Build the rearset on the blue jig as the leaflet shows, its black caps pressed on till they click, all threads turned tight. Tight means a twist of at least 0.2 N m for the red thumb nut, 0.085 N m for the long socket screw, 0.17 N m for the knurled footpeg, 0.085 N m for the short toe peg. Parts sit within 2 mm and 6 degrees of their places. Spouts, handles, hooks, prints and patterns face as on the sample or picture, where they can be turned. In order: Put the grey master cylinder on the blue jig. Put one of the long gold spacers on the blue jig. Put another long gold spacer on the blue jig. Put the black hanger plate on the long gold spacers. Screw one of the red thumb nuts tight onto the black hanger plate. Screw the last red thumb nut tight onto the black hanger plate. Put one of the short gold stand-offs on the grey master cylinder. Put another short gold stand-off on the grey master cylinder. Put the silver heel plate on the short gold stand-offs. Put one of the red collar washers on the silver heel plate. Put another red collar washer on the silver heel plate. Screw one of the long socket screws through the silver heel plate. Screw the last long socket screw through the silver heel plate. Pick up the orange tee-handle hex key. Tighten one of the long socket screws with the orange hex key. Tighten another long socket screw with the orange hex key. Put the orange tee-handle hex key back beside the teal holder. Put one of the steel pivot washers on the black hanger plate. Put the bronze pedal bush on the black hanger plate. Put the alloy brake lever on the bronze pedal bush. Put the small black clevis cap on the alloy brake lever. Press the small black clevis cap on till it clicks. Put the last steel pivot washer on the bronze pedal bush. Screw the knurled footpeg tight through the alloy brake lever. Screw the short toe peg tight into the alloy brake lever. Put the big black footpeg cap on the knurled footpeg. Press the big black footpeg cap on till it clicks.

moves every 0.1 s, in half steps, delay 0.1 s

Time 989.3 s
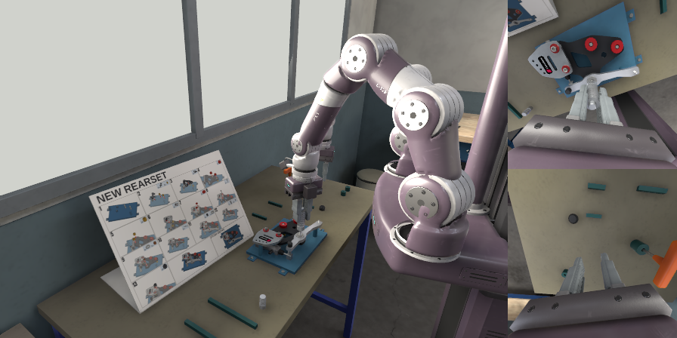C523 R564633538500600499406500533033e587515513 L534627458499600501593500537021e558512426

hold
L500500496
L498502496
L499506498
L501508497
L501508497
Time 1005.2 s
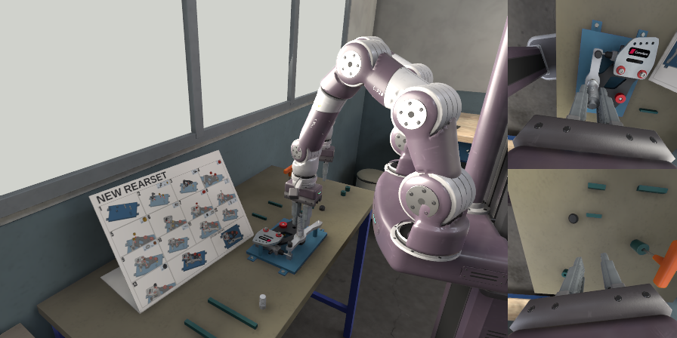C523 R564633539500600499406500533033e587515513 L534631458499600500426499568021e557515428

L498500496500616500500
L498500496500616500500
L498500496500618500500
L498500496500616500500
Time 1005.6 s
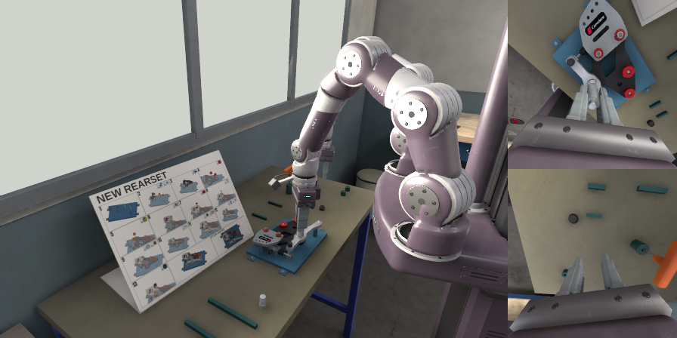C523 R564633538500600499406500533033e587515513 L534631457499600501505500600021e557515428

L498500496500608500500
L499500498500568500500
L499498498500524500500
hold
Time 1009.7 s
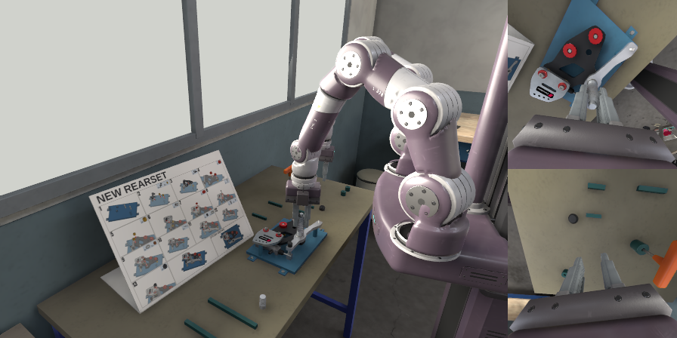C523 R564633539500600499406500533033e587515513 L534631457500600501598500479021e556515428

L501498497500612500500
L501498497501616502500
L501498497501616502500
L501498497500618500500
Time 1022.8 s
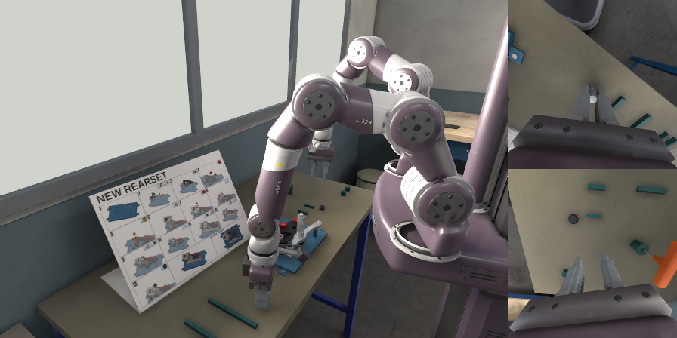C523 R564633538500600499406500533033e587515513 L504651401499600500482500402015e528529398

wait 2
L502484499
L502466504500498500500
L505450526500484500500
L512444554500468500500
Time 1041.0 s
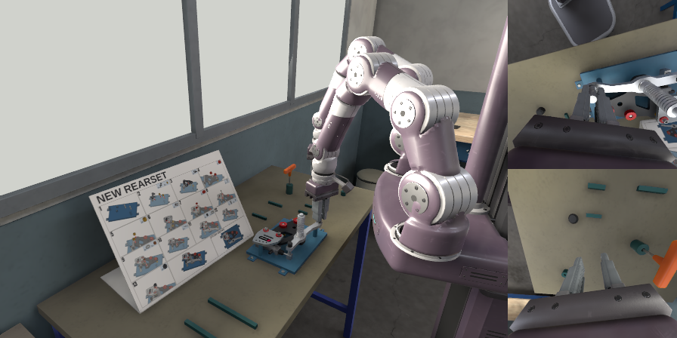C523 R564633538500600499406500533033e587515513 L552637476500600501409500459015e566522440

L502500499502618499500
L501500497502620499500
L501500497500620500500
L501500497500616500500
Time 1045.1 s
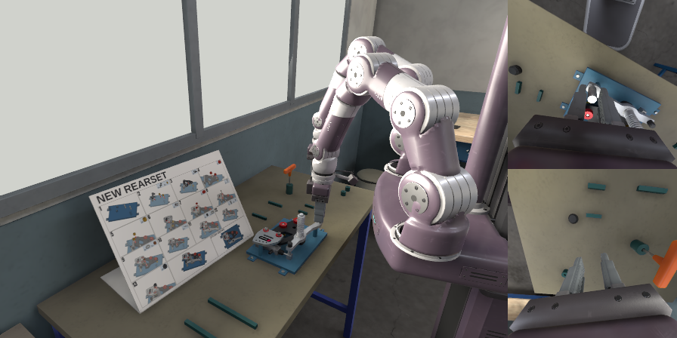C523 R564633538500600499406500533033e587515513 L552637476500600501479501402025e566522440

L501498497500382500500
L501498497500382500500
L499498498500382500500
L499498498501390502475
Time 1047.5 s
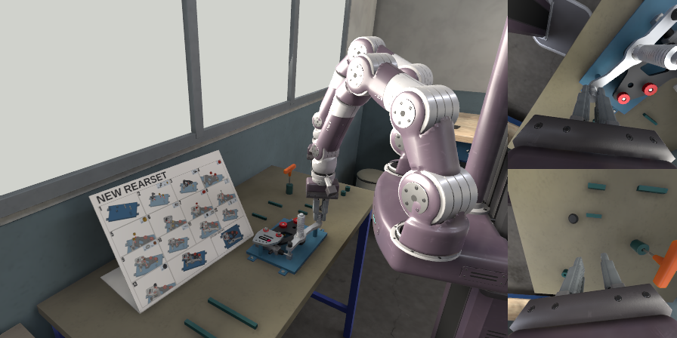C523 R564633538500600499406500533033e587515513 L552637476500600500403500523014e566522440

L501498497501618502500
L501498497500618500500
L499500498500618500500
L499500498502618499500
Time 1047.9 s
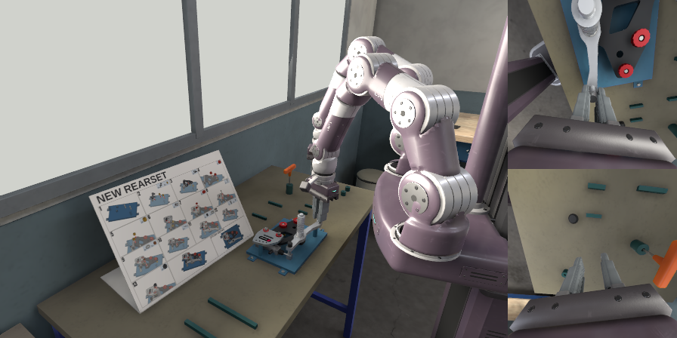C523 R564633538500600499406500533033e587515513 L552637476500600500456500590014e566522440

L499498498502616499500
L499498498501618502500
L499498498501620502500
L499498498502612499500
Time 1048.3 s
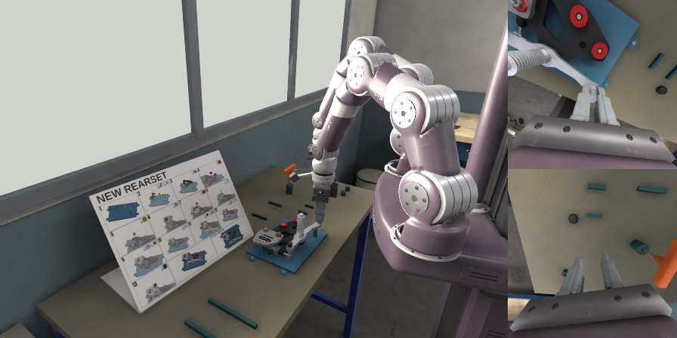C523 R564633538500600499406500533033e587515513 L552638475500600500541500591014e566522440

L500498500502568499500
L500498500501524502500
hold
hold
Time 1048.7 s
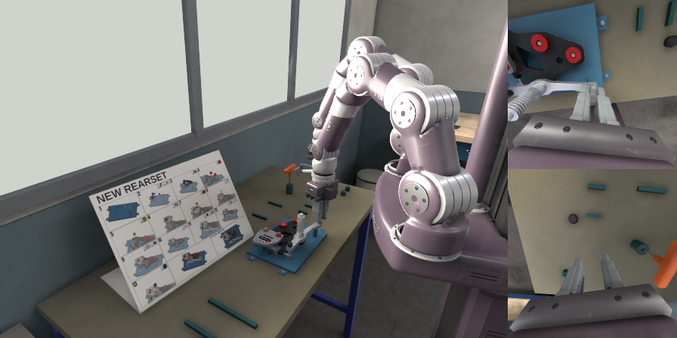C523 R564633538500600499406500533033e587515513 L552638475500600500582500558014e566522440

L500498500502500499510
hold
L501500497
hold
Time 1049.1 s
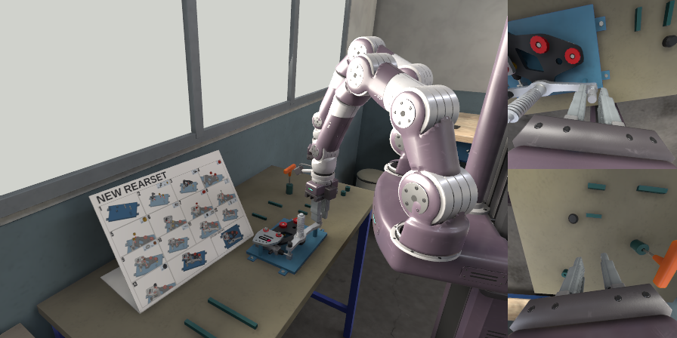C523 R564633539500600499406500533033e587515513 L552637476500600501582499557024e566522440

L501498497501490502500
L501498497500450500500
L501498497500408500500
L501498497498386501500
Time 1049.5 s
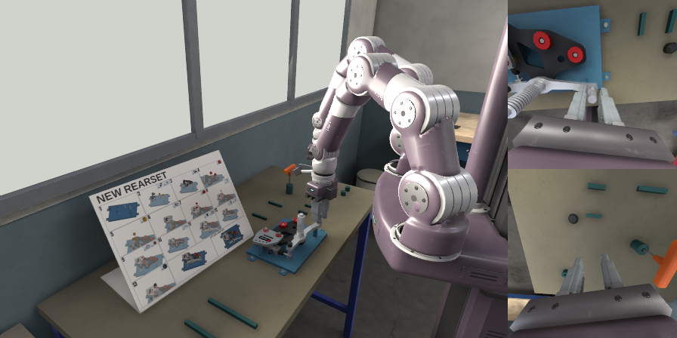C523 R564633538500600499406500533033e587515513 L552638476500600501572499570024e566522440

L501498497500382500500
L501498497500382500500
L501498497500382500500
L501500497500384500500
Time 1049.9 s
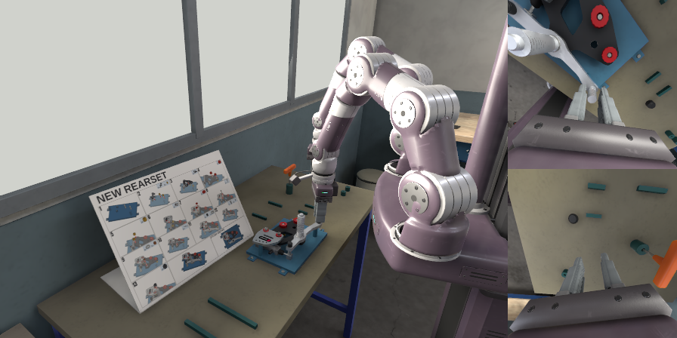C523 R564633538500600499406500533033e587515513 L552637476500600501494499600024e566522440

L501500497500384500500
L501498497500382500500
L502498499500382500500
L502498499500380500500
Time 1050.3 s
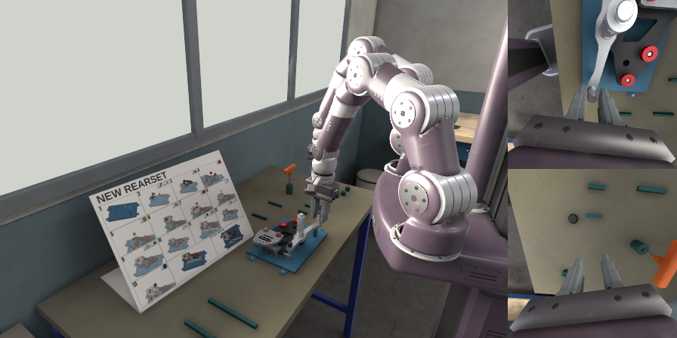C523 R564633538500600499406500533033e587515513 L552638476499600501420499559024e566522440

L501498497500382500500
L501498497500382500500
L501498497500382500500
L501498497500382500500
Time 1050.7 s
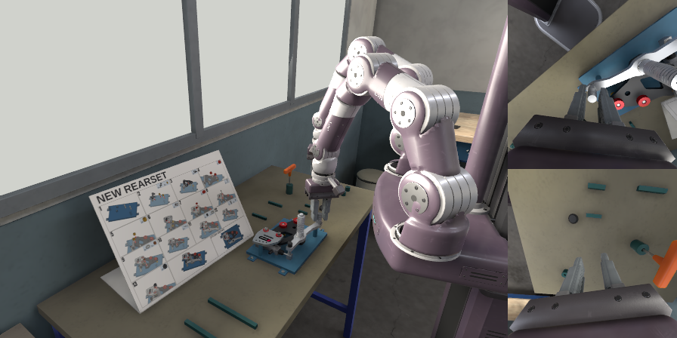C523 R564633538500600499406500533033e587515513 L552637476499600501403499475024e566522440

L501498497502384499500
L501498497502382499500
L501498497500384500500
L501498497500384500500
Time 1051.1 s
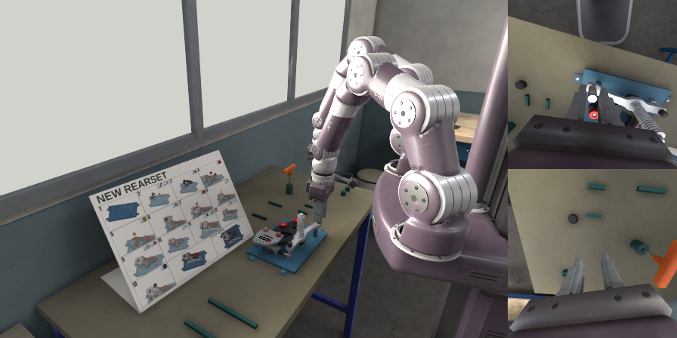C523 R564633538500600499406500533033e587515513 L552637476500600501458501409024e566522440

L502500499500382500500
L502498499500382500500
L501498497500382500500
L501498497500382500500
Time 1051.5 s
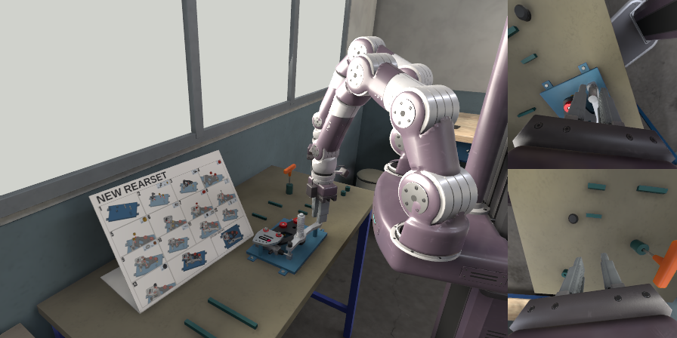C523 R564633538500600499406500533033e587515513 L552637476500600500543501410024e566522440

L501498497500390500475
L501498497500432500500
L501498497503476501500
hold
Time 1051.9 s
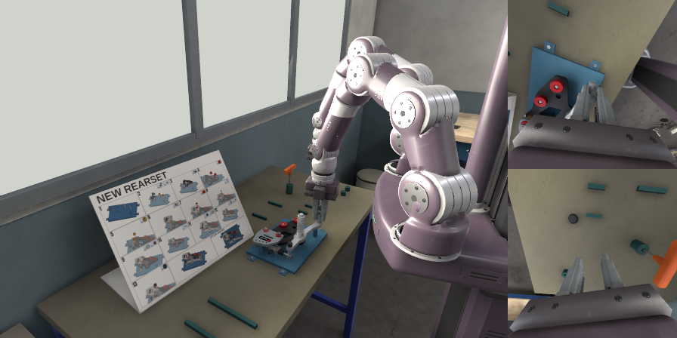C523 R564633538500600499406500533033e587515513 L552637476500600500592500462015e566522440

L502498499500508500500
L502498499500546500500
L501498497500586500500
L501498497500604500500
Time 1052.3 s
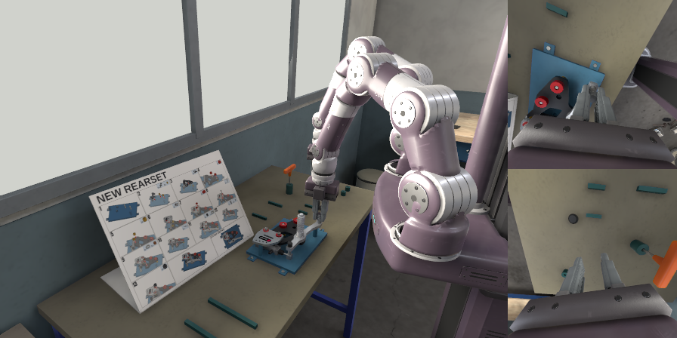C523 R564633538500600499406500533033e587515513 L552637476500600501587501450015e566522440

L501498497500608500500
L501498497500610500500
L501498497500610500500
L501498497500608500500
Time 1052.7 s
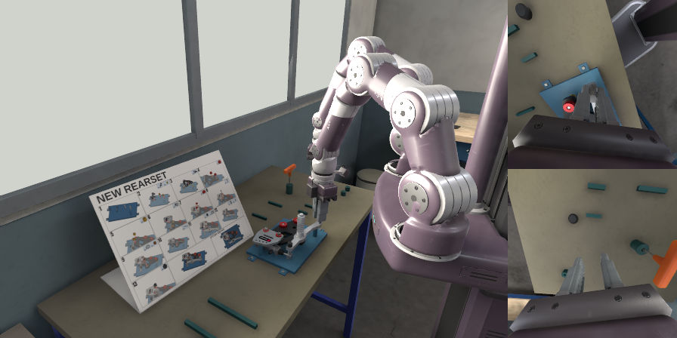C523 R564633538500600499406500533033e587515513 L552637476500600501525501403015e566522440

L501498497500608500500
L501498497502610499500
L501498497502610499500
L501498497501608502500
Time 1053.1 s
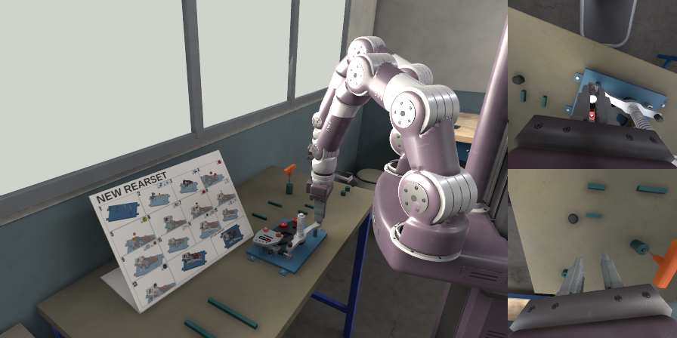C523 R564633538500600499406500533033e587515513 L552637476500600501447501415015e566522440

L501498497501608502500
L501498497500608500500
L501498497500608500500
L501498497502610499500
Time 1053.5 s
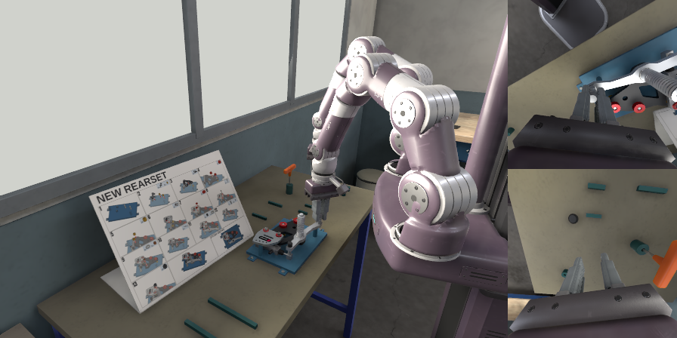C523 R564633538500600499406500533033e587515513 L552637476500600500402500480015e566522440

L501498497502608499500
L501498497500608500500
L501500497500608500500
L501498497502608499500
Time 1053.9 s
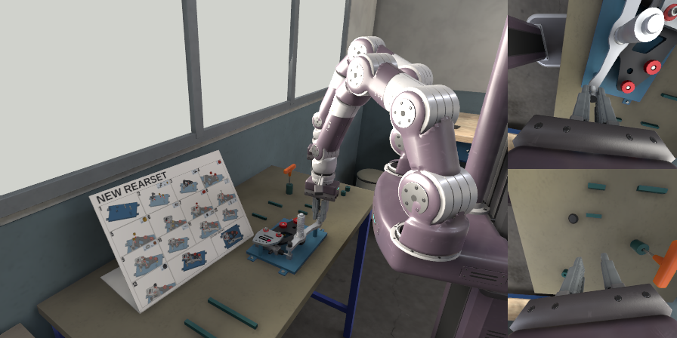C523 R564633538500600499406500533033e587515513 L552637476500600500419500558015e566522440

L501498497502610499500
L501498497500612500500
L501500497501602502500
L502500499503564501500
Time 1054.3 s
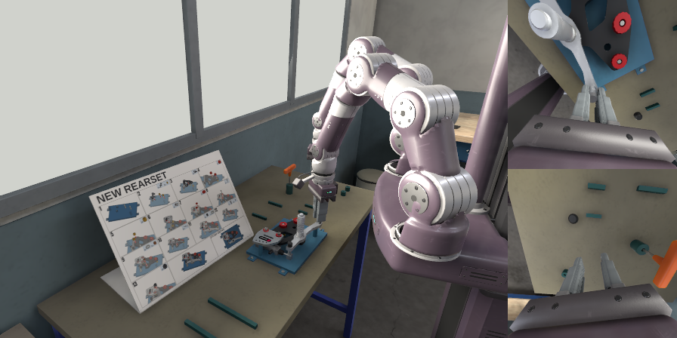C523 R564633538500600499406500533033e587515513 L552637476500600500487500599015e566522440

L502498499500522500500
L501498497500504500500
hold
hold
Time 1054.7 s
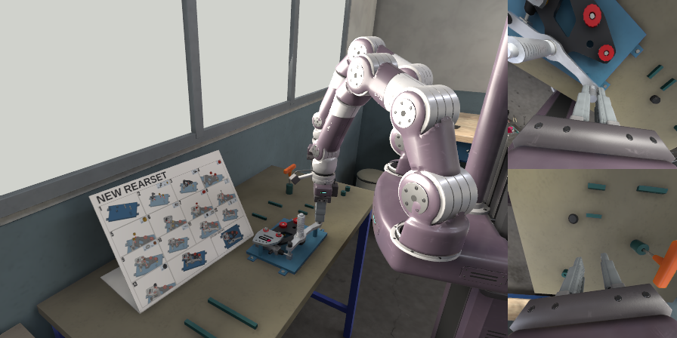C523 R564633538500600499406500533033e587515513 L552638476500600501515499599015e566522440

L501498497500502500510
hold
hold
hold
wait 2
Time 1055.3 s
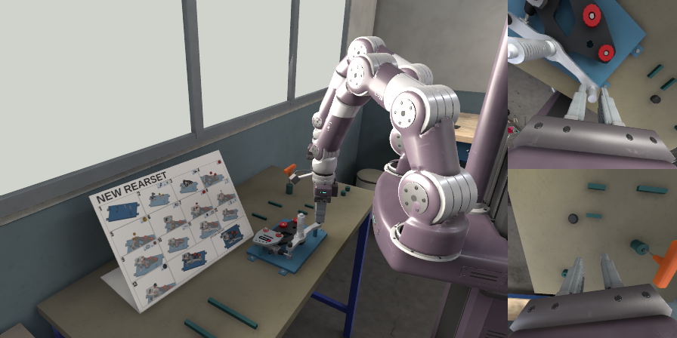C523 R564633538500600499406500533033e587515513 L552637476500600501515500599025e566522440

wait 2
R502494490500488500500 L502484499
R502494479500474500500 L497466499500498500500
R504500461500452500500 L478452501500492500500
R505510445500432500500 L453450504500484500500
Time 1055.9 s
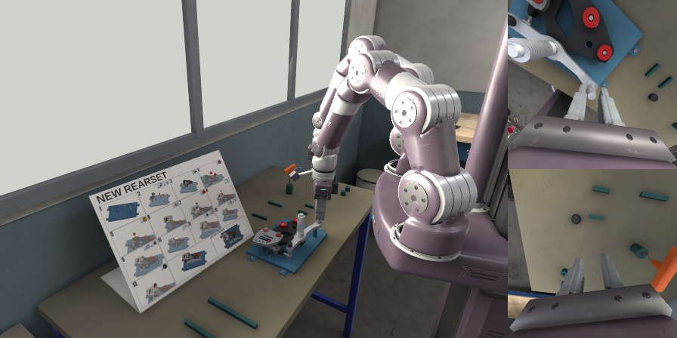C523 R564633537500600499403500524033e587514512 L551634476500600500515500599025e567520438

R505520434500416500500 L417466507500472500500
R504528432500412500500 L388486505500458500500
R503538446500428500500 L383498481500442500500
R503544459500448500500 L392500448501428502500
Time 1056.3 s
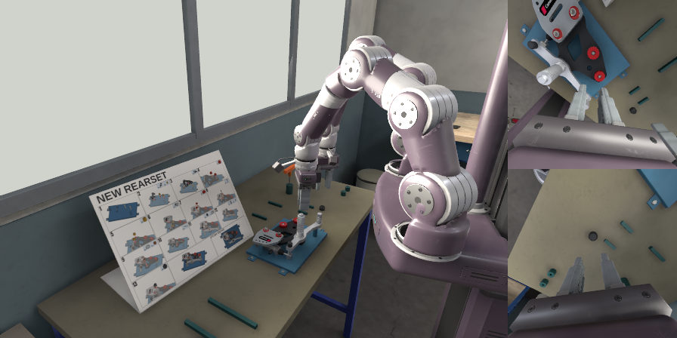C523 R565637524500600500406500466033e584514507 L535627477500600501494499600025e559519436

R503536474498470501500 L412502415499418503500
R505524487498488501500 L433502392499412503500
R505510496501498502500 L450502382499414503500
R501502497 L462502374498416501500
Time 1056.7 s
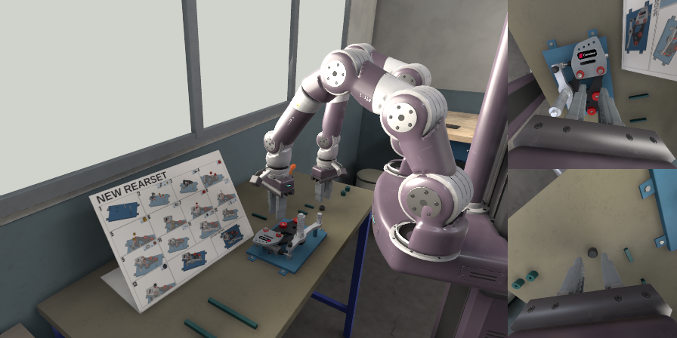C523 R565645518501600499418500443033e579520508 L515627461500600501440499580025e548519427

R501498497500500500500 L468502374498418501500
L472504372498418501500
L474504373498418501500
L477506378497422499500
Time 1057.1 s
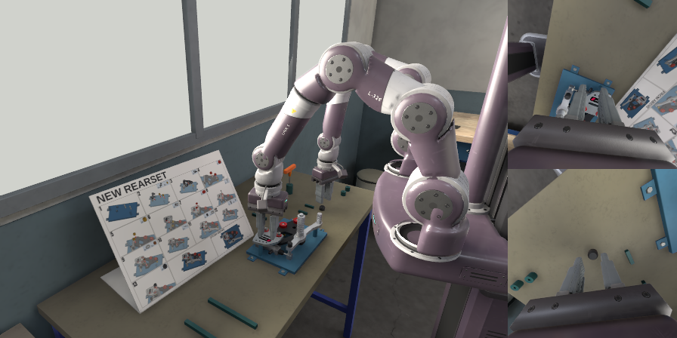C523 R565646518500600500418500443033e579520508 L507628435499600501405499531025e544515413

L482510394497432499500
L485512410498444501500
L491512438496462502500
L495512465496478502500
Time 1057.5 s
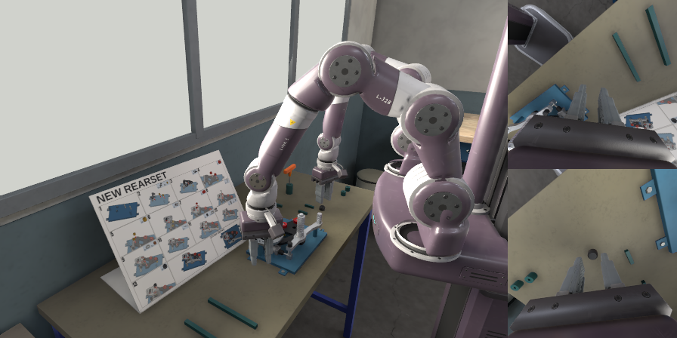C523 R565646518500600500418500443033e579520508 L503630412500600502402500480025e540515401

L499508483498490501500
hold
hold
hold
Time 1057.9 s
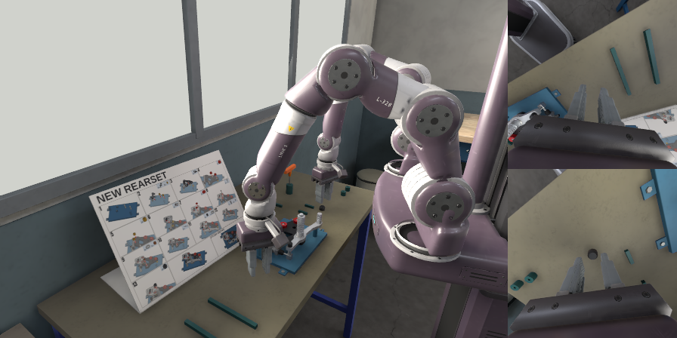C523 R565646518500600500418500443033e579520508 L502632407499600500405499470025e539516399

hold
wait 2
L501500502
hold
hold
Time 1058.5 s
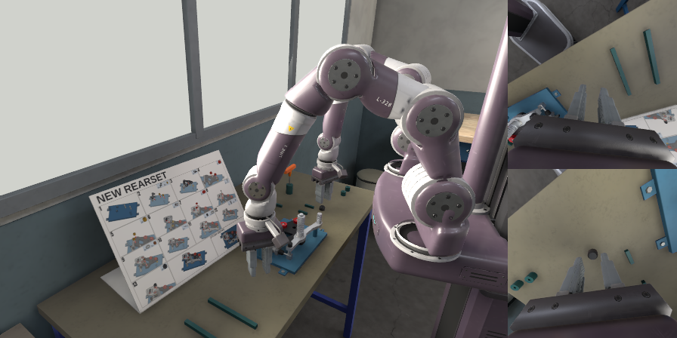C523 R565646518500600500418500443033e579520508 L502632407499600500404499470025e539516399

hold
R500512500
R500524500
R500532500 L502498499
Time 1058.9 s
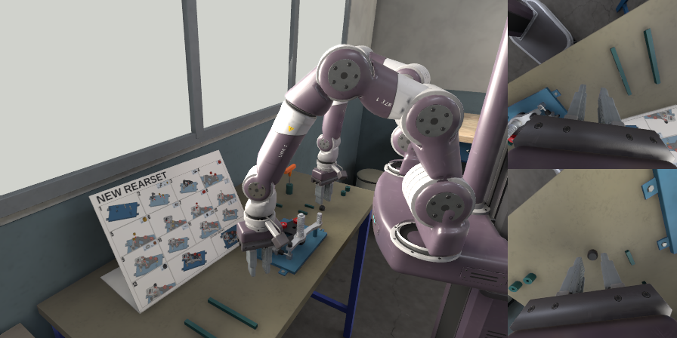C523 R565648518500600500418500443033e578521508 L502632407499600500404499470025e538516399

R500534500
R504526498
R502514499
R502506499e503508497 Le498500501
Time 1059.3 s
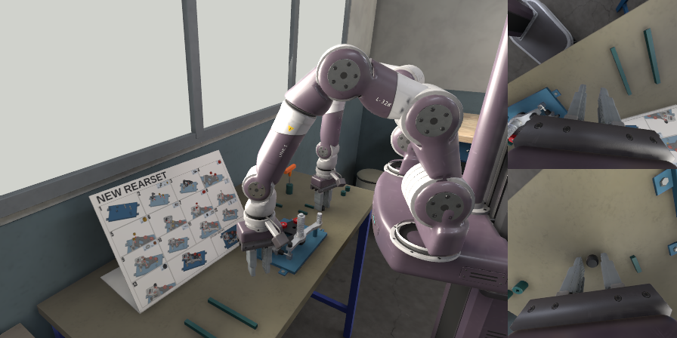C523 R565654518500600500418500443033e575527511 L502632407499600500404499470025e539516399

hold
hold
R504498498500500500467
hold
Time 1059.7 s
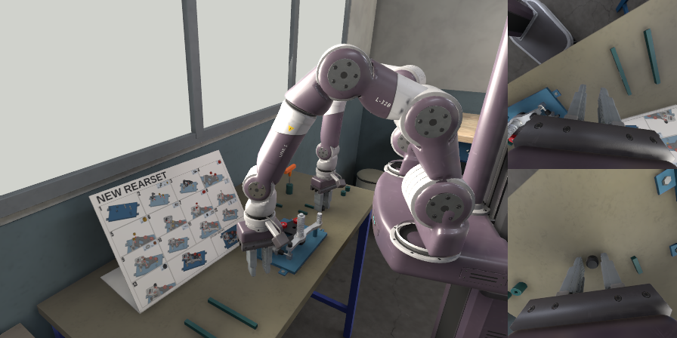C523 R565655518500600500418500443033e576528511 L502632407499600500404499470025e538516399

hold
hold
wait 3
R500484500
R500462500
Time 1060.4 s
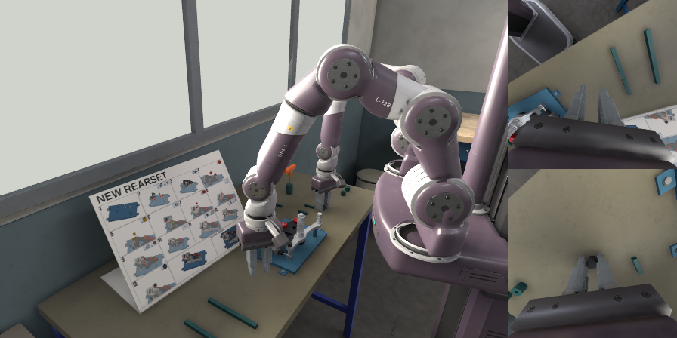C523 R565654518500600500418500443021e576528511 L502632407499600500404499470025e538516399

R501432497
R499406494
R489398472
R475408446
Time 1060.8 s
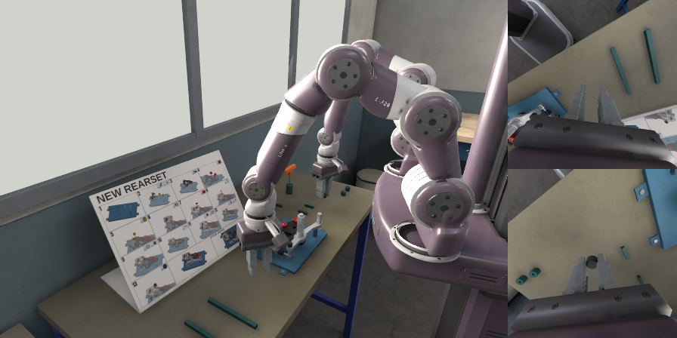C523 R564638517500600500418500443021e582517505 L502632407499600500404499470025e538516399

R461426421
R453446403
R449462394
R449472389
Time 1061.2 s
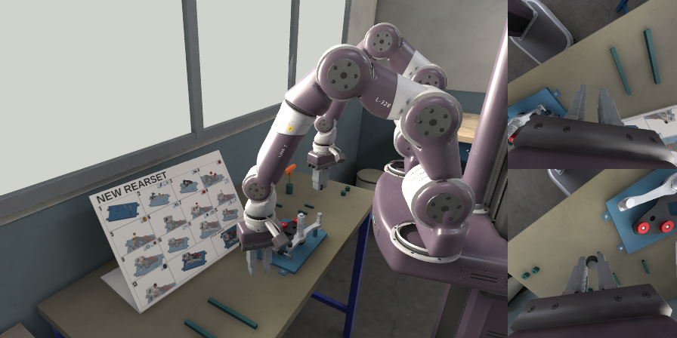C523 R556624500501600501418501443021e588506490 L502632407499600500404499470025e538516399

R449478389
R447480390
R448482392
R452486397
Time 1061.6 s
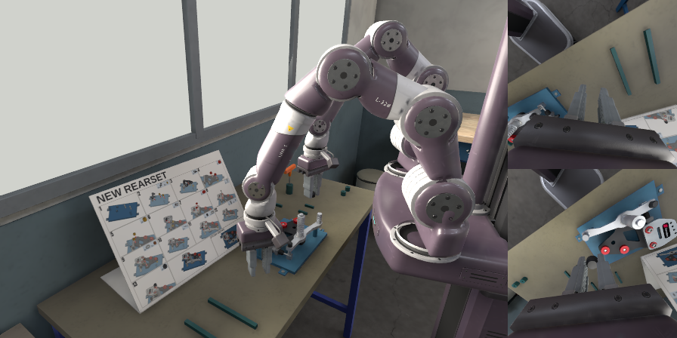C523 R545619476501600501418501443021e586505478 L502632407499600500404499470025e538516399

R458494409
R465500424
R477508449
R487514473
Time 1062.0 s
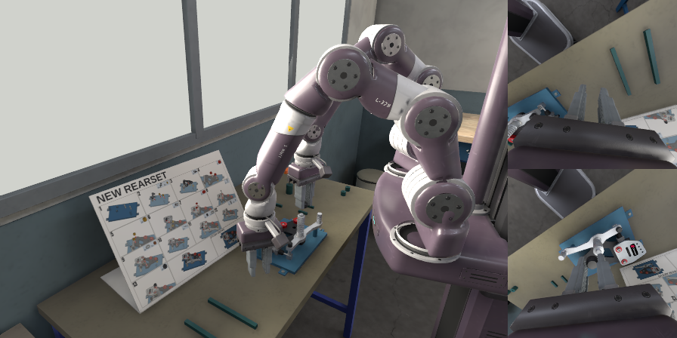C523 R536618459501600501418501443021e580507470 L502632407499600500404499470025e538516399

hold
R501502497
hold
hold
R503500501
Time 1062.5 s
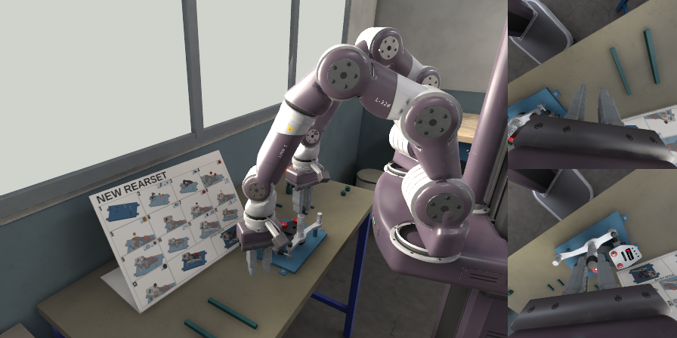C523 R535620456500600500418500443021e578509468 L502632407499600500404499470025e538516399

R503504501
R503508501
R503508501
R503506501
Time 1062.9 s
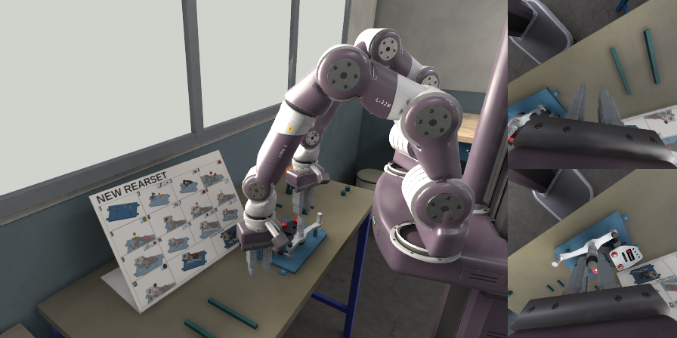C523 R535622456501600500418500443021e577509468 L502632407499600500404499470025e538516399

R502506499
R500506500
R501504502
R503504501
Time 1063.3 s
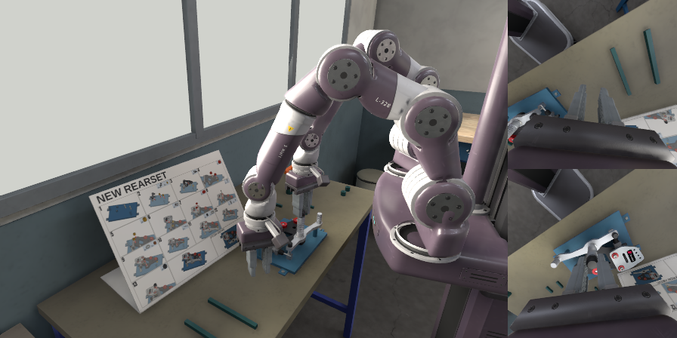C523 R535623456501600500418500443021e576510468 L502632407499600500404499470025e538516399

hold
R502500499
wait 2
R503498501500500500510
R503498501500500500509
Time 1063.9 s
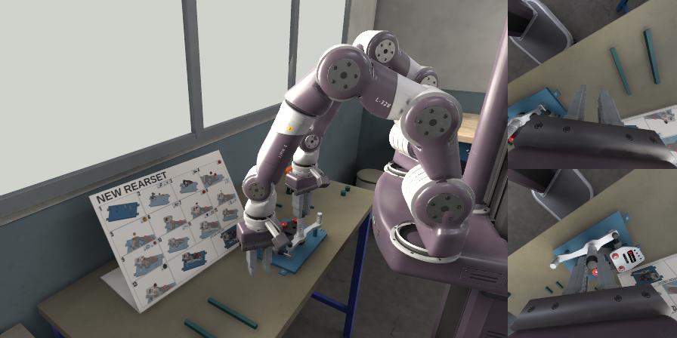C523 R535624456501600500418500443021e576511467 L502632407499600500404499470025e538516399

hold
hold
hold
R502492499
R502484499
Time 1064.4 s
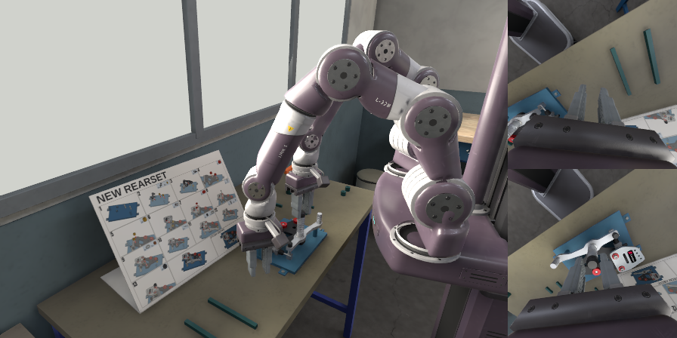C523 R535624456501600500418500443030e576511467 L502632407499600500404499470025e538516399

R503482501
R503482501
R503488501
hold
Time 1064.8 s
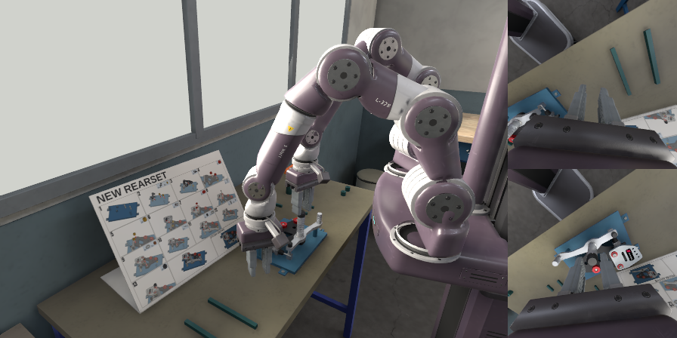C523 R535620456501600500418500443030e578509468 L502632407499600500404499470025e538516399

hold
R503498501501500502470
hold
R503500501500500500500
